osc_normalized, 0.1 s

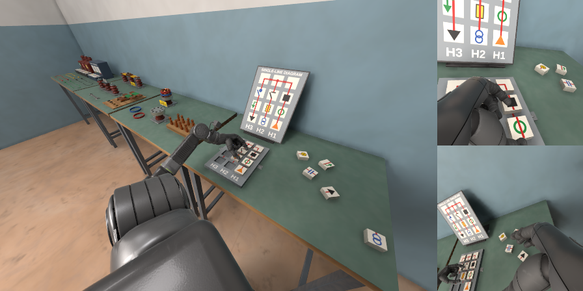R 460 -60 373, -22 86 -45, 97 14 -20, 96, tips 15 -12 123, 21 106 124, 4 106 125, -13 107 122, -28 104 102. L 409 445 76, 26 -73 -64, -94 -34 0, 38, tips 15 -10 124, 15 -83 125, 6 -43 74, -10 -40 66, -21 -39 60. Base. Head 57 39. Camera 56 74 547, 40 65 -64, 84 -54 -3

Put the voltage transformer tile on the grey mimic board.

[0.000, 0.000, 0.000, 0.000, 0.000, 0.000, -1.00, 0.000, 0.000, 0.000, 0.000, 0.000, 0.000, 0.000, 0.000, 0.000, 0.000, 0.000, 0.000, 0.000, 0.000, 0.000, 0.033, -0.143, 0.000, -0.015, -0.007, 0.003, 0.17, 0.000, 0.000, 0.000, 0.000, 0.000, 0.000, 0.000, 0.000, 0.000, 0.000, 0.000, 0.000, 0.000, 0.000, 0.000, 0.000, 0.000, 0.000, 0.000, 0.000]
